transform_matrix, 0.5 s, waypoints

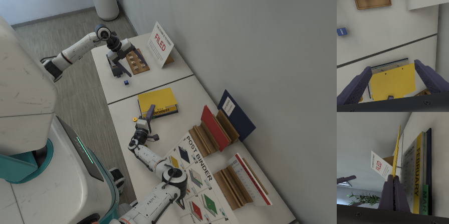R 494 190 76, 81 57 -13, -6 -14 -99, 1. L 551 394 186, 35 -30 -89, 86 -27 43, 102. Base. Camera 233 -268 887, 33 40 -86, 76 -65 -1
right matrix: 0.582 -0.062 0.811 0.494 -0.810 -0.141 0.570 0.190 0.079 -0.988 -0.132 0.076; gripper: 0.001
left matrix: 0.370 0.862 0.346 0.551 0.914 -0.271 -0.302 0.394 -0.167 0.428 -0.888 0.186; gripper: 0.102
base: 0.000 0.000 0.000

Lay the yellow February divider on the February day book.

right matrix: 0.581 -0.054 0.812 0.493 -0.810 -0.133 0.571 0.191 0.077 -0.990 -0.121 0.058; gripper: 0.000
